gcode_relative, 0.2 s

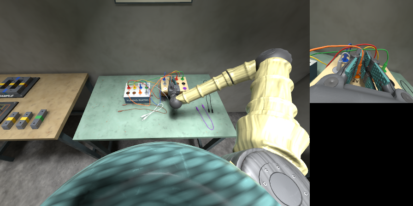R 750 -340 198, 97 -25 -3, -25 -97 0, 10. Base. Head -16 53. Camera 123 -22 809, 58 -17 -80, -28 -96 0

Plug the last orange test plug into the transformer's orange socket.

G91 G1 X-0.8 Y-0.7 Z7.8 A0.0 B0.0 C0.0 S0.3
